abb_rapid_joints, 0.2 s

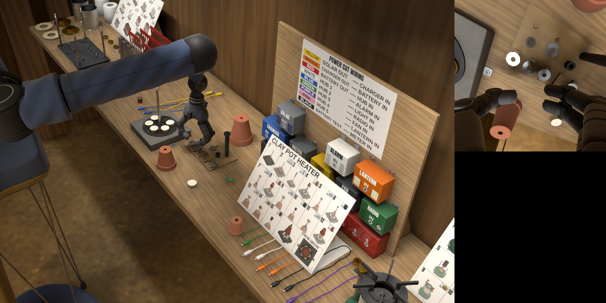R joints 100 15 -127 89 -62 17 -131, 770 -72 81, -15 -6 -99, 40 -92 0, 44, tips 0 -34 158, 15 33 160, -15 33 160. Torso joints 874. Base. Camera -129 -1568 1439, 45 63 -63, 82 -57 1
MoveAbsJ [100.2,15.5,-126.6,89.4,-62.5,16.8,-131.1], vmax, fine, tool0;
g_MoveTo 44.2;
Set_thumb [0.0,-34.1,158.4];
Set_index [15.2,32.6,160.4];
Set_middle [-15.2,32.6,159.8];
Set_torso [873.8];
Set_base [0.0,0.0,0.0];

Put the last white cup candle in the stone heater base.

MoveAbsJ [100.2,20.2,-127.1,93.8,-62.6,15.2,-128.5], vmax, fine, tool0;
g_MoveTo 44.5;
Set_thumb [0.0,-34.0,158.2];
Set_index [15.2,33.2,160.4];
Set_middle [-15.2,33.3,160.6];
